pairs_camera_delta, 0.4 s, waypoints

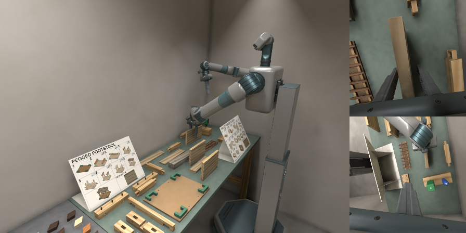R 315 -224 1890, 12 99 3, -50 4 86, 0. L 177 189 1917, -1 95 30, -75 -21 63, 50. Base. Camera 823, 1 -95 -31

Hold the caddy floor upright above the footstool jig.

R: position x=+0 y=+0 z=+0 | L: position x=-1 y=+2 z=+0 rotation rx=+0.4 ry=+0.1 rz=-0.2 grip=-40 | base forward=+0 left=+0 turn_left=+0.0
